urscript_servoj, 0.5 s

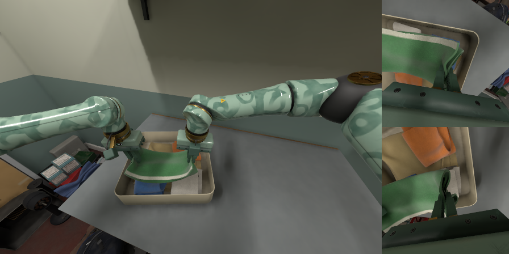R joints 109 15 -107 100 -103 80 62, 437 -1 166, 1 11 -99, -5 -99 -11, 6. L joints 92 52 -87 115 122 -102 93, 434 202 168, -1 -12 -99, 3 99 -12, 8. Torso joints 333. Base. Head 0 40. Camera 153 0 559, 77 0 -64, 0 -100 0
servoj([1.8955, 0.2639, -1.8705, 1.7443, -1.8057, 1.4049, 1.0763]) # right
rq_move(240) # right
servoj([1.6049, 0.9076, -1.5210, 2.0098, 2.1210, -1.7758, 1.6174]) # left
rq_move(236) # left
set_torso([0.333])
set_base([0.000, 0.000, 0.0000])
set_head([0.0011, 0.6983])

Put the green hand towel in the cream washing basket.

servoj([1.8704, 0.2619, -1.8840, 1.7424, -1.8259, 1.3842, 1.0871]) # right
rq_move(242) # right
servoj([1.5722, 0.9035, -1.5256, 2.0059, 2.0786, -1.7506, 1.6101]) # left
rq_move(243) # left
set_base([0.000, 0.000, -0.0002])
